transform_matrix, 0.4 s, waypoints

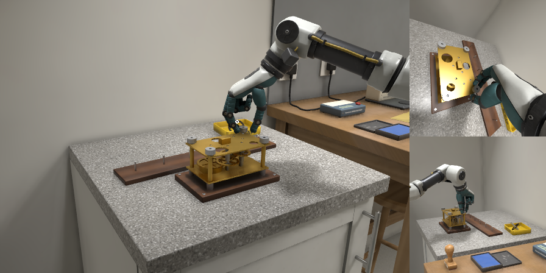R 502 -446 975, -2 -1 -100, 94 34 -2, 22, tips 15 28 125, 24 65 125, 6 65 125, -10 41 64, -22 40 57. Base. Camera 200 306 1227, 45 -83 -32, -88 -48 0
matrix: -0.341 0.940 -0.018 0.502 0.940 0.341 -0.009 -0.446 -0.003 -0.020 -1.000 0.975; gripper: 0.022; thumb: 0.015 0.028 0.125; index: 0.024 0.065 0.125; middle: 0.006 0.065 0.125; ring: -0.010 0.041 0.064; little: -0.022 0.040 0.057
base: 0.000 0.000 0.000

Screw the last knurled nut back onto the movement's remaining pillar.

matrix: -0.882 0.471 0.001 0.504 0.471 0.882 -0.003 -0.446 -0.002 -0.002 -1.000 0.977; middle: 0.006 0.065 0.126; ring: -0.010 0.040 0.064; little: -0.022 0.040 0.058
